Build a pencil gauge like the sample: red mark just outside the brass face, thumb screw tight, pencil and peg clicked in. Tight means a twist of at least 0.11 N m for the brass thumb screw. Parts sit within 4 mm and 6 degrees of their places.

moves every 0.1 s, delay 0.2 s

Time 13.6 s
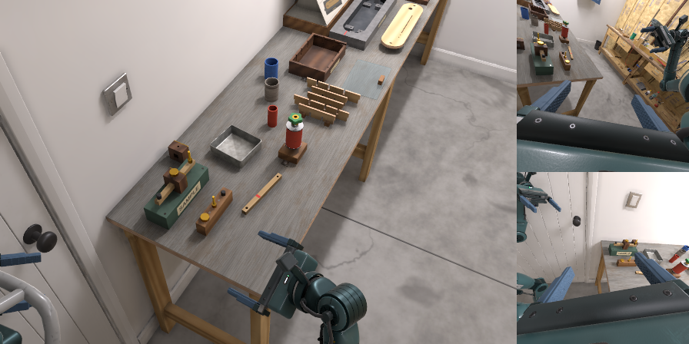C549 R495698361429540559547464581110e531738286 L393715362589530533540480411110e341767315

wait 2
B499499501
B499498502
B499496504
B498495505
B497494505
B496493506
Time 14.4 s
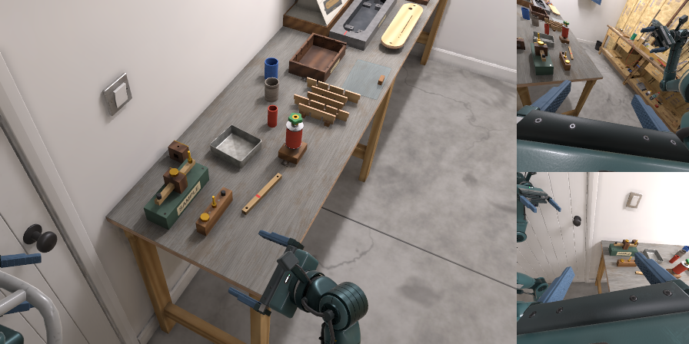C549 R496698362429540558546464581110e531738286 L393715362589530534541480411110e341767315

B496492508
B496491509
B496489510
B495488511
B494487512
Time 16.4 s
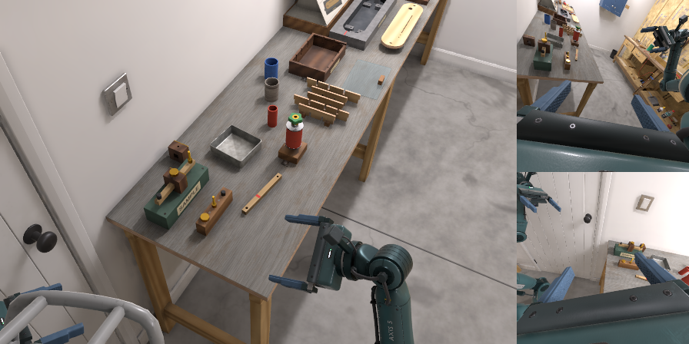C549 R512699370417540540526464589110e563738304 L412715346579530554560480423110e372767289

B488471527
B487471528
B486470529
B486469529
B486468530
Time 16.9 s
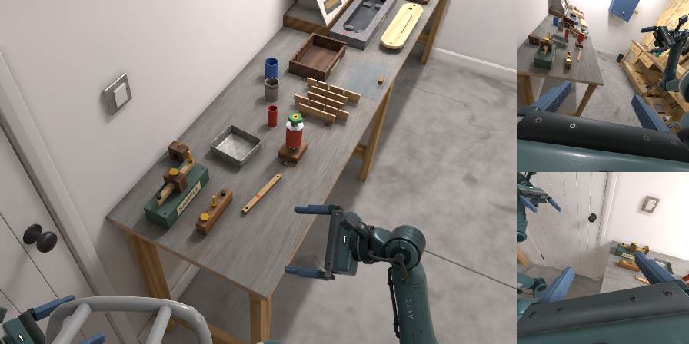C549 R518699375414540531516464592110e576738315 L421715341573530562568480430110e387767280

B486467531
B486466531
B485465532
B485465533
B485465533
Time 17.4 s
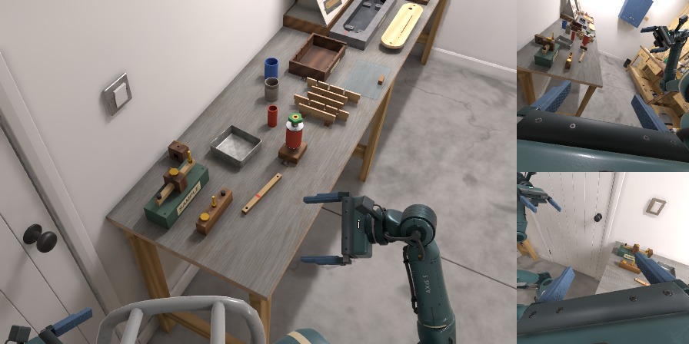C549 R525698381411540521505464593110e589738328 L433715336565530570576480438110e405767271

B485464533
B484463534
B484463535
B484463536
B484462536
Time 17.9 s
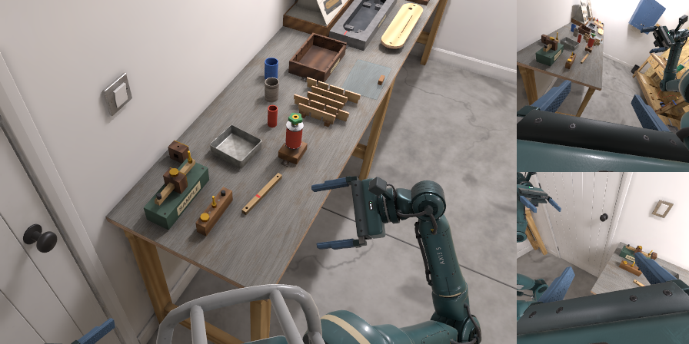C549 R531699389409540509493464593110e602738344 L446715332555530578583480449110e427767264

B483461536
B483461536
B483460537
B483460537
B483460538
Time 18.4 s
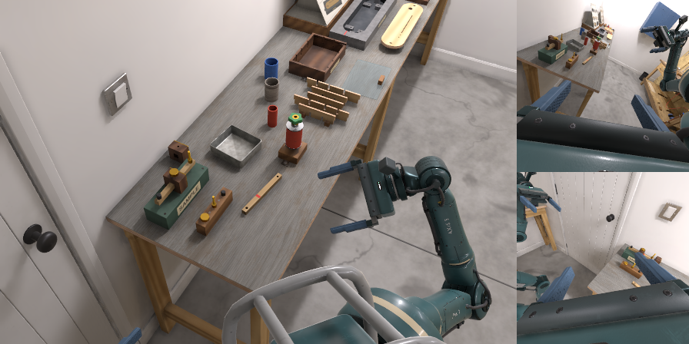C549 R537698398408540496480464591110e613738364 L460715330544530585590480461110e451767260

B483460538
B483459538
B483459538
B482459538
B482459538
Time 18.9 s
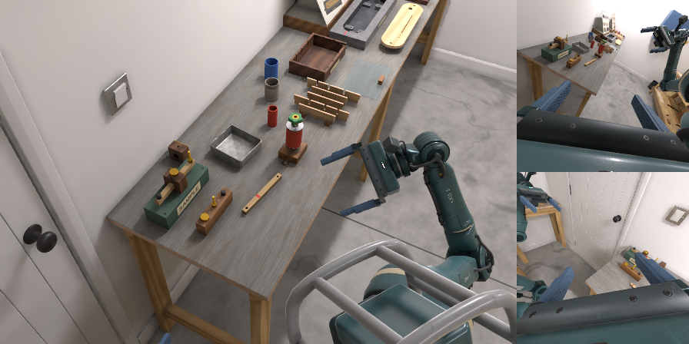C549 R541698408410540483467464587110e621738385 L475715330531530590594480474110e476767259

B483458539
B483458539
B482459539
B482459539
B482458539
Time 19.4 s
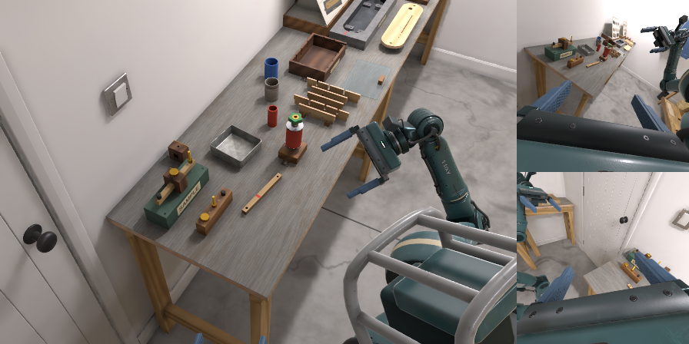C549 R544699420413540469455464581110e627738409 L490715332517530594597480489110e502767263

B483458538
B483459538
B483459539
B482459539
B482459538
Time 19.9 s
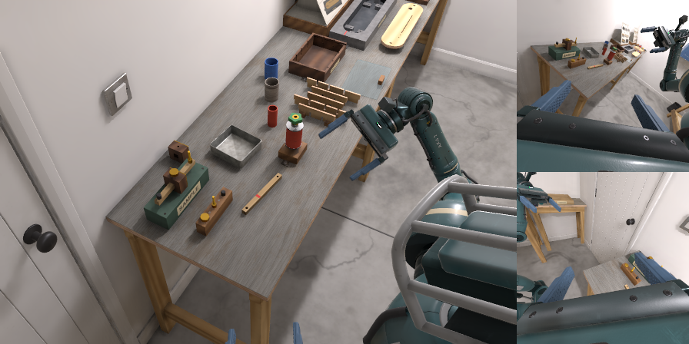C549 R545699431419540457443464574110e629738433 L505715336503530595598480503110e527767270

B483459538
B483460538
B483460538
B483460537
B483460537
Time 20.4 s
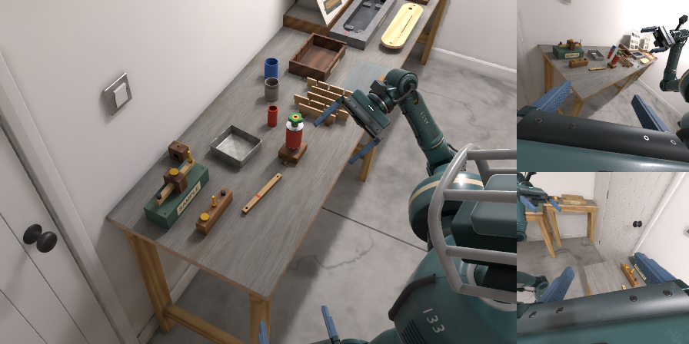C549 R544699442426540445433464564110e627738456 L519715343489530595596480518110e550767280

B483461536
B483462536
B484462536
B484462535
B484462535
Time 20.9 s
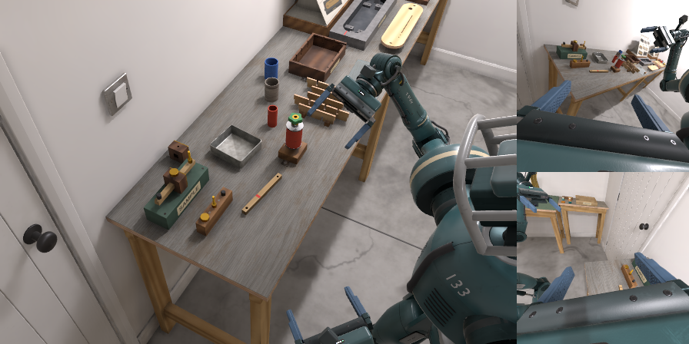C549 R543698453435540435424464554110e622738478 L532715351476530592593480531110e571767293

B484463534
B485464534
B485465533
B485465533
B485466532
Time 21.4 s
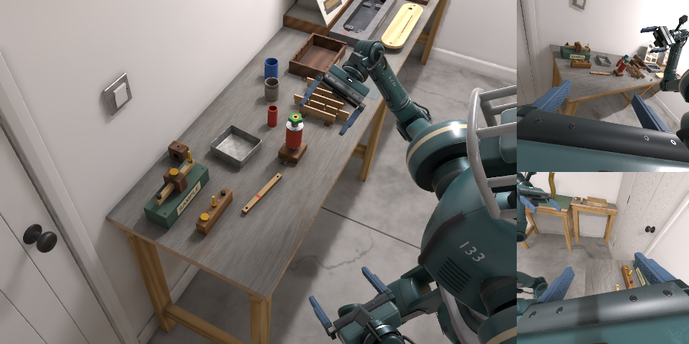C549 R539698463444540427418464544110e615738499 L542715360464530588588480543110e589767308

B485467531
B486467531
B486468530
B486469529
B487469529
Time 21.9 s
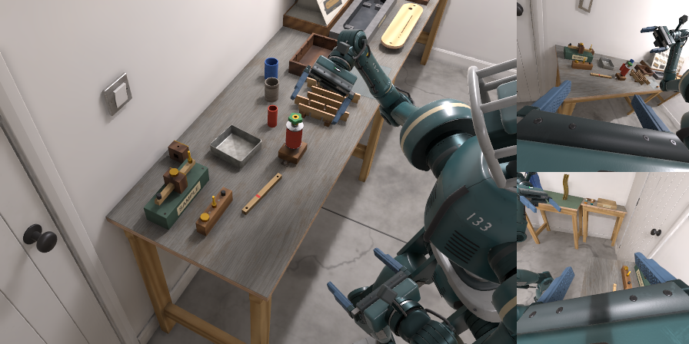C549 R535698471453540421413464533110e605738516 L550715369453530583582480554110e604767324

B487470528
B487471527
B488472526
B488473526
B489474525
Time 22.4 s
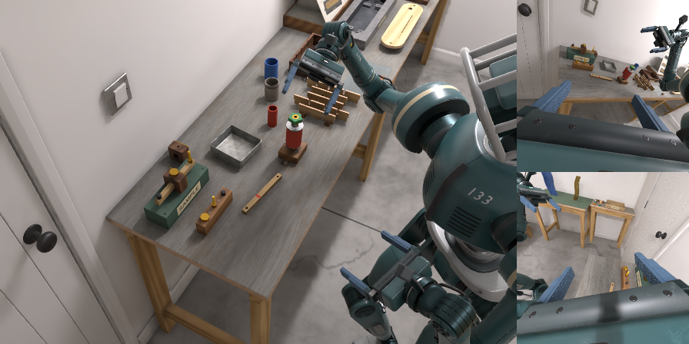C549 R531699478462540416410464524110e596738531 L557715379445530577576480562110e615767339

B489475524
B489476523
B489476522
B490477521
B491479520
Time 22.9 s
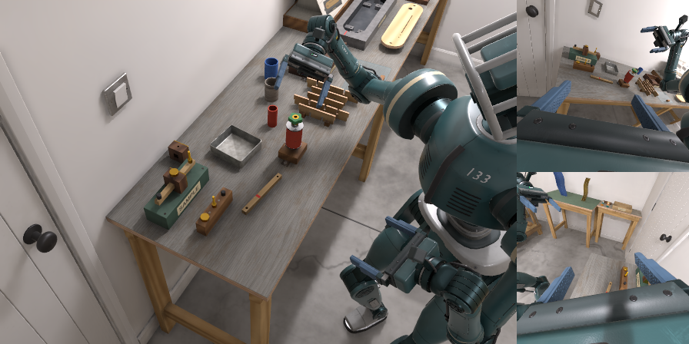C549 R526699483470540413408464515110e586738542 L561715387438530572570480569110e623767354

B491480519
B491481518
B492482517
B493483516
B493483515
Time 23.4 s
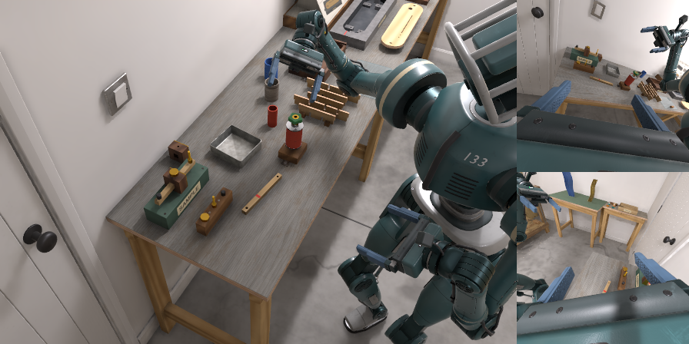C549 R522699488476540411407464508110e577738551 L565715394432530567564480574110e629767366

B493485514
B493486513
B494487512
B495488511
B495490510
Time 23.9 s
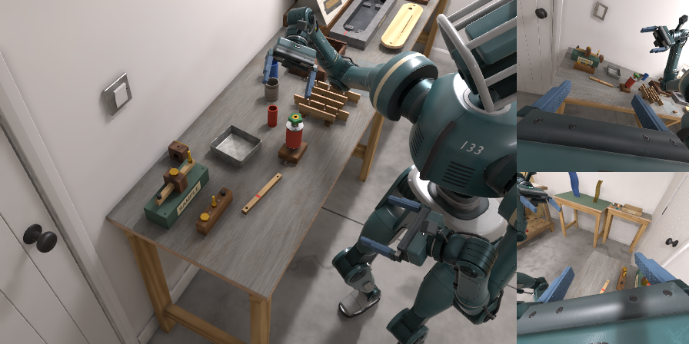C549 R519698491481540410407464503110e570738557 L567715400429530563560480577110e632767375

B496491509
B496492508
B497493507
B497494506
B498495504
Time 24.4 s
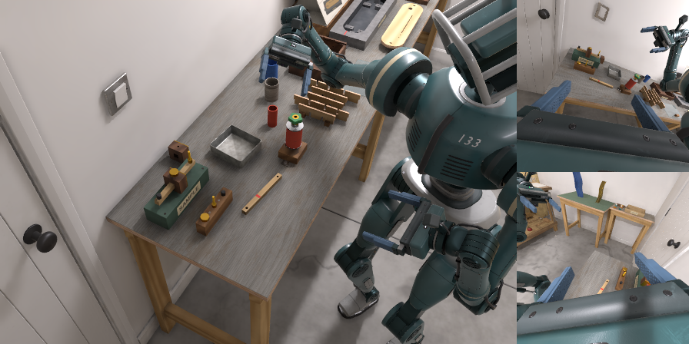C549 R517699492485540409407464500110e565738561 L568715403427530561557480579110e634767381

B498496503
B499497502
hold
hold
hold
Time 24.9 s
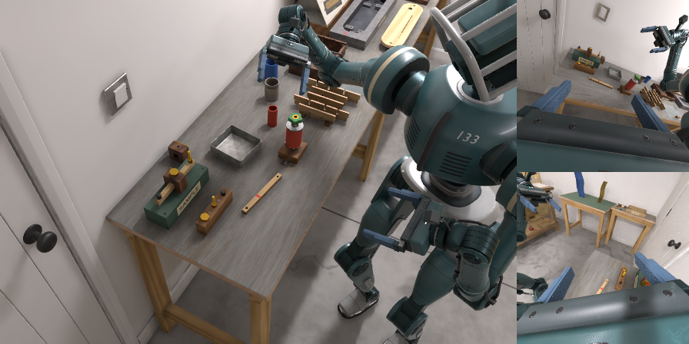C549 R516699493486540409407464499110e563738562 L568715404426530560556480580110e635767384

hold
hold
R492505497498500499460
R483510492495500498460
R473516485493499497462
R466520477492498497500
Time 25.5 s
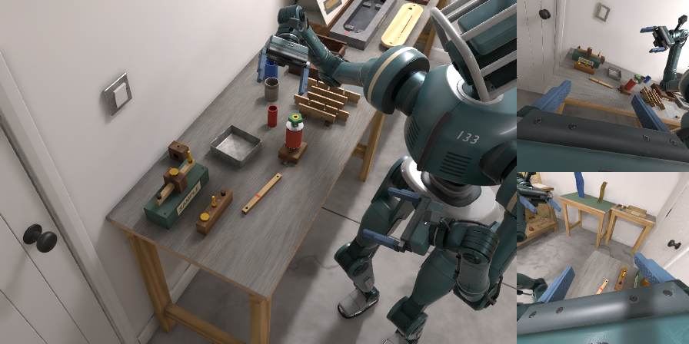C549 R515699493486539409407464499104e563738562 L568715404426530560556480580110e635767384

R466521468495496499500
R469520460500494502500
R473517454505492505500
R477516453508492507500e462455501
R482513463509493507500e469453502
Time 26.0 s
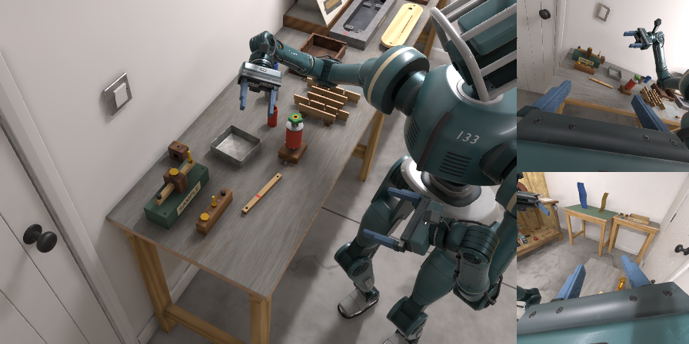C549 R498710478494530405406467496066e556736559 L568715404426530560556480580110e635767384

R487510475509495507500
R490508482508496507500e480475493
R490508483508495507500e480493485
R487510483510494508500e477505475
R484513483514494510500e475509468
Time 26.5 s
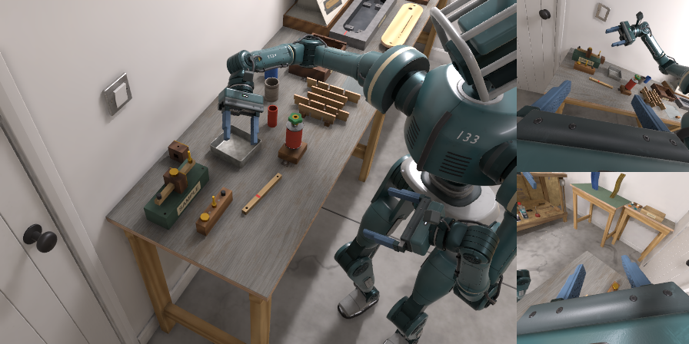C549 R489717459501545411412458477066e539716558 L568715404426530560556480580110e635767384

R481516486518493512500e474505465
R477518494521492514500
R473519504523493516500
R470520516524494516500
R467519526525494515500
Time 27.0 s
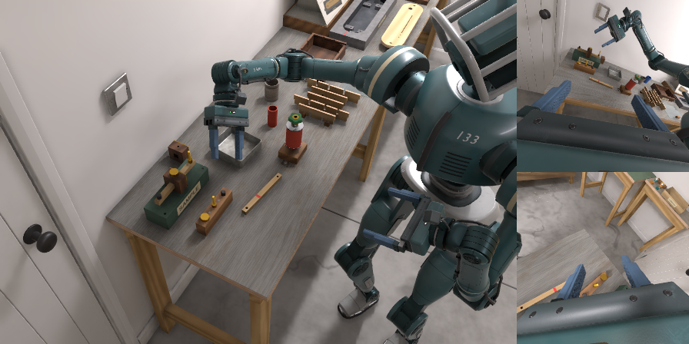C549 R480725452502569428427452452066e526718541 L568715404426530560556480580110e635767384

R465519537525495514500
R464518545525496513500
R466516551524497512500
R468515553523497510500
R471516555522498508500
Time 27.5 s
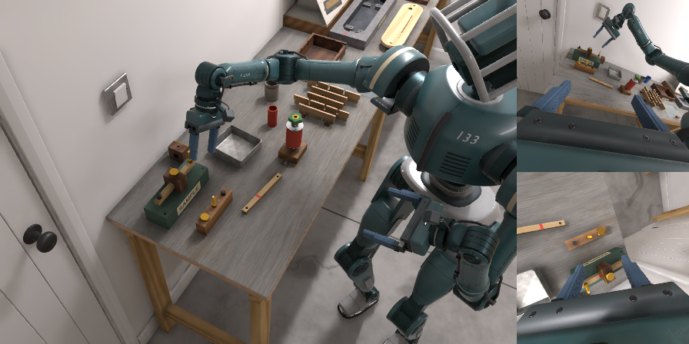C549 R462735468485593466446464424066e521713534 L568715404426530560556480580110e635767384

R474518554520499507500
R477523552518500506500
R480528549516500505500
R484535540512500504500
R487539529508500503500
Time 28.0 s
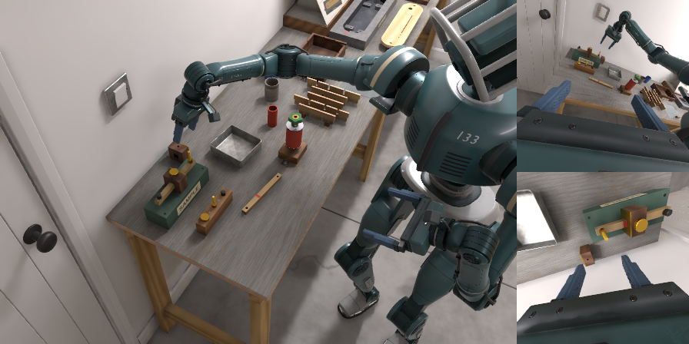C549 R447745497472596503453489413066e522710537 L568715404426530560556480580110e635767384

R492534517505500501500
R496524508
R498513502
hold
R500500500
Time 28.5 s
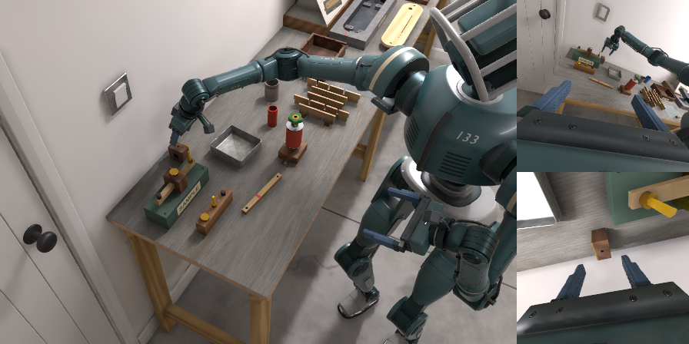C549 R440763511469594516453500412066e523714539 L568715404426530560556480580110e635767384

hold
R500500500
R500506500
R499513500501500500500
R498519500
R497522501
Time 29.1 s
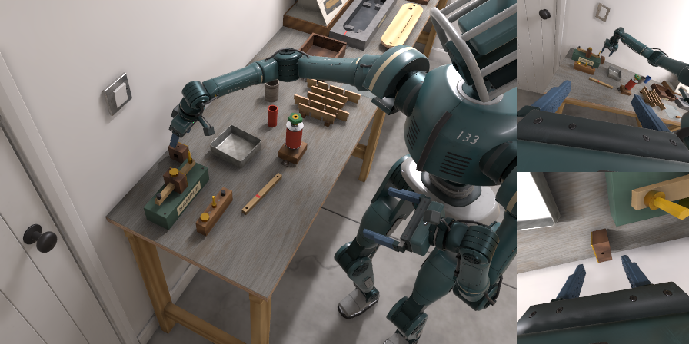C549 R440765511469594516453500412066e523714539 L568715404426530560556480580110e635767384

R497521501500501500500
R497518502
R497515502
R497513501
R498508501
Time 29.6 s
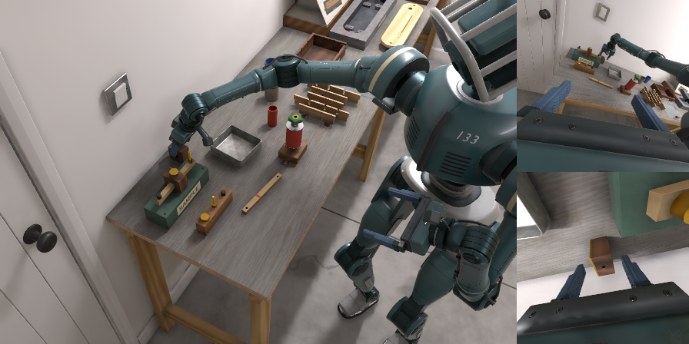C549 R439776512469593518452501412066e523718536 L568715404426530560556480580110e635767384

hold
hold
hold
R500499500500500500460
R500500500500500499460
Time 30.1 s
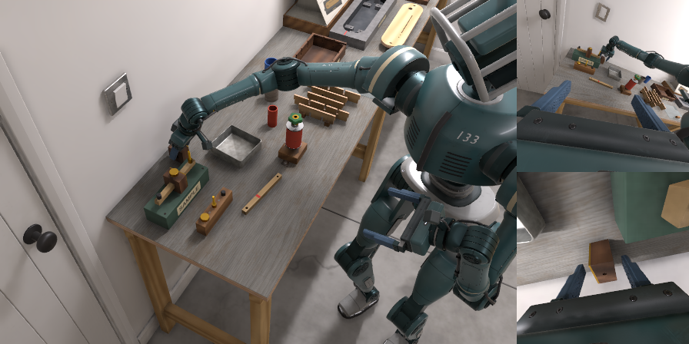C549 R438780512469593518452501412066e523719535 L568715404426530560556480580110e635767384

R500500500500500500460
R500500499500500500460
R500500500500500500460
R500500500500500500464
hold
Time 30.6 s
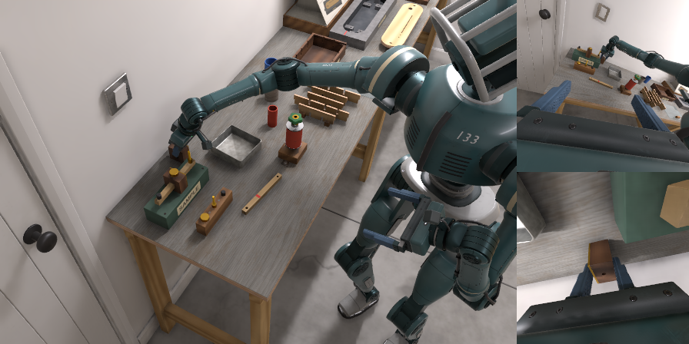C549 R438779512469594518452501412036e523719534 L568715404426530560556480580110e635767384

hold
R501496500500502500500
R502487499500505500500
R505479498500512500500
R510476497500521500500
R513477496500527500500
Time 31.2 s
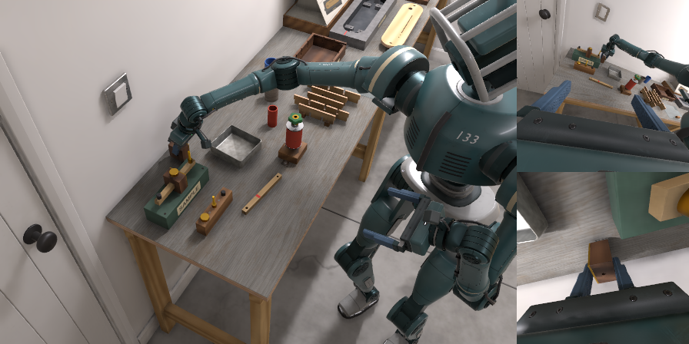C549 R439776512470594519447501415036e522718535 L568715404426530560556480580110e635767384

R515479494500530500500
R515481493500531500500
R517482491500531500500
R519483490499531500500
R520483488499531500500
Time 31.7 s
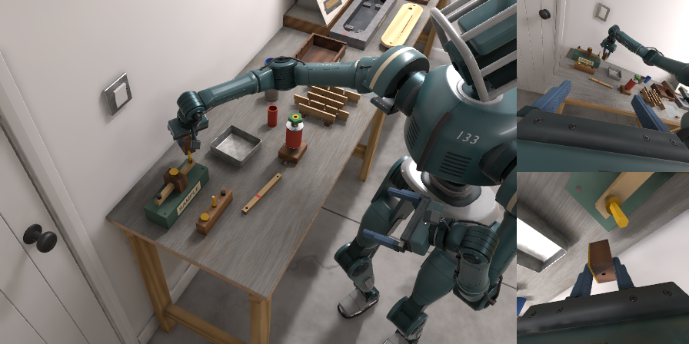C549 R446764509485593532411501454036e520716531 L568715404426530560556480580110e635767384

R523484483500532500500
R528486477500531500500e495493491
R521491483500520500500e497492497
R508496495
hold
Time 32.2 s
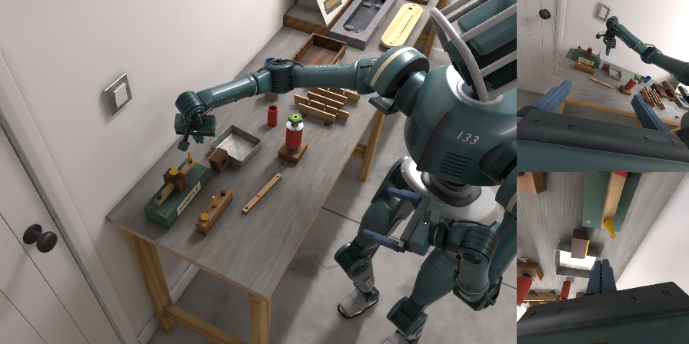C549 R459755500504593536400500510000e517714525 L568715404426530560556480580110e635767384

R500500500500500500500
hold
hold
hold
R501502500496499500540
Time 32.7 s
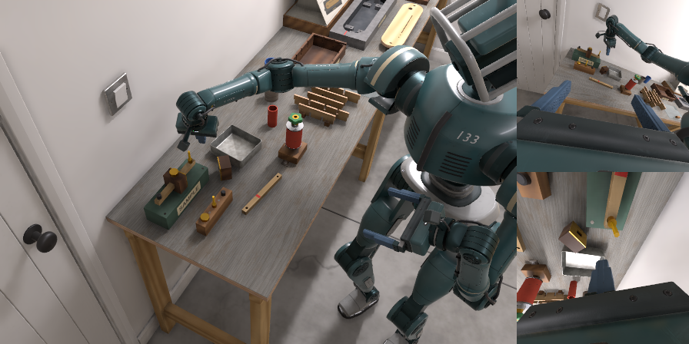C549 R460754499505593536401500513000e517713525 L568715404426530560556480580110e635767384

R504505500490497500540e504496517
R508508500484496499540e509496527
R510509499479495499540
R511510498476494499534
R512510498474493499500
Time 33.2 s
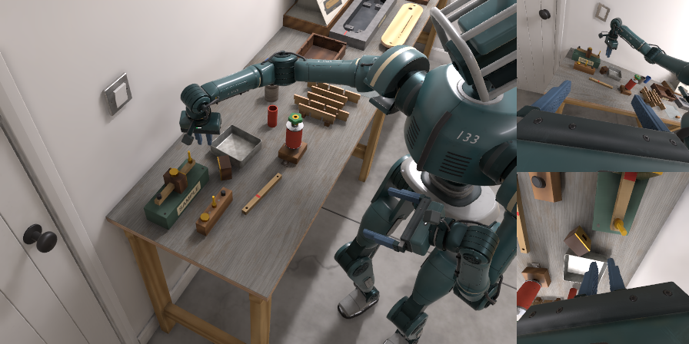C549 R462757499504598519400503508023e519712531 L568715404426530560556480580110e635767384

R513509499473493499500
R513508499473493499500
R513508499473493499500
R513507499473493499500
R512506499475494499500
